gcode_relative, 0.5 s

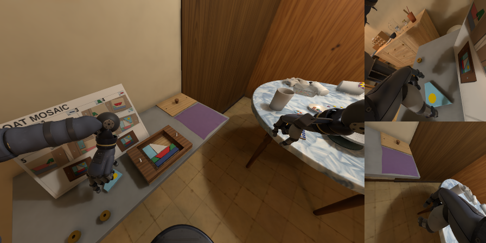R 417 -358 174, 0 0 -100, 100 0 0, 15, tips 15 26 124, 15 68 125, 7 44 74, -10 40 66, -21 39 59. L 338 291 43, -1 0 -100, 97 -23 -1, 62, tips 15 5 124, 15 -99 125, 6 -44 74, -10 -40 66, -21 -39 60. Base. Camera 133 0 523, 73 0 -68, -1 -100 0

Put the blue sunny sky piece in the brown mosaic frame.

T2 G91 G1 X-0.2 Y-0.2 Z-11.0 A0.0 B0.0 C0.0 S61.0
